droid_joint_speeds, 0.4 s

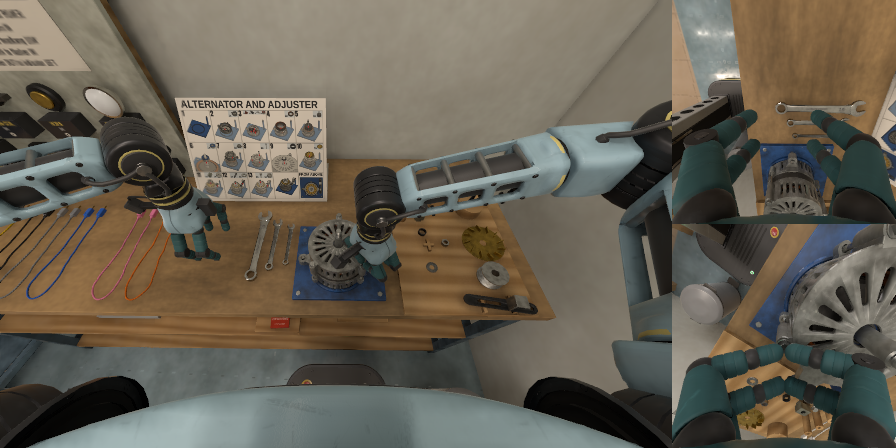R joints 103 30 -110 123 -91 77 -127, 357 -74 112, 6 -7 -100, 78 62 0, 1, tips 19 -8 108, 19 9 108, -19 7 108, -19 -6 108. L joints 108 73 -108 128 -86 86 54, 379 260 164, 1 0 -100, 100 0 1, 55, tips 19 35 132, 19 -36 131, -19 -35 131, -19 35 131. Torso joints 739. Base. Head 0 54. Camera 126 1 577, 58 0 -81, 0 -100 0

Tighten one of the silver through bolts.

[-0.02, 0.02, 0.01, 0.00, 0.13, 0.05, 1.53, 1.00, 0.000, 0.005, -0.002, 0.000, -0.006, -0.004, 0.000, -0.007, -0.004, 0.000, 0.005, -0.004, 0.00, 0.00, 0.00, 0.00, 0.00, 0.00, 0.00, 0.51, 0.000, 0.000, 0.000, 0.000, 0.000, 0.000, 0.000, 0.000, 0.000, 0.000, 0.000, 0.000, 0.000, 0.000, 0.000, 0.000, 0.00, 0.00]
